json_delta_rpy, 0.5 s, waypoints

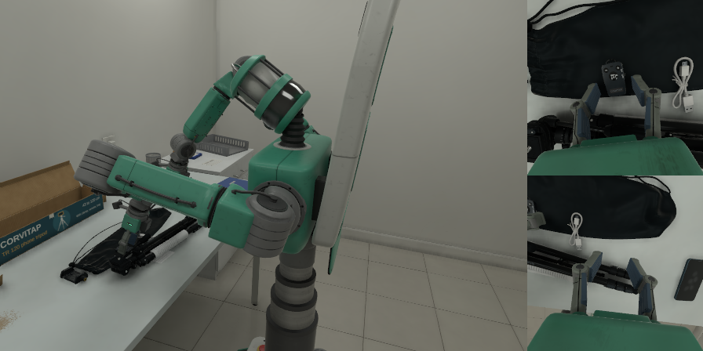R 528 -155 123, 29 0 -96, 1 -100 0, 42. L 564 49 23, 34 4 -94, 13 -99 0, 51. Base. Camera -154 902 638, 28 -91 -32, -95 -31 5

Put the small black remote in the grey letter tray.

{"right": {"position": {"x": -0.2, "y": 0.0, "z": 0.1}}, "left": {"position": {"x": 1.3, "y": 0.4, "z": -4.2}, "rotation": {"roll": 0.0, "pitch": -0.3, "yaw": -0.4}, "grip": 0.10}}
